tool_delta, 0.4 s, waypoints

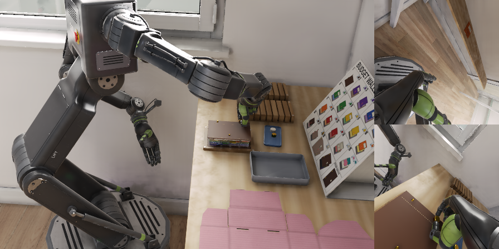R 214 791 1356, 0 100 1, -6 -1 100, 5, tips 18 33 106, 19 60 109, 6 45 63, -10 43 56, -22 42 51. L -112 1008 1490, 2 8 -100, -54 -84 -7, 96, tips 15 12 123, 21 -106 124, 4 -106 125, -13 -107 122, -28 -104 102. Base. Camera 1616, 2 51 86, 100 -3 0

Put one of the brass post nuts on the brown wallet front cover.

R501503499500500406507t500496500i499506499m500499507r500498505l500498505 L500500500 B500500500
